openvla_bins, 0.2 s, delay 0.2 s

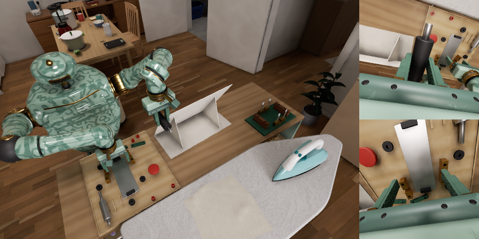R -280 200 904, 6 69 72, -87 40 -31, 89. L -67 3 777, 6 70 71, -84 42 -34, 31. Base. Camera 889, -6 -69 -72

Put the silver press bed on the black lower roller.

129 145 146 128 128 128 206 128 128 128 128 128 128 2 128 128 128
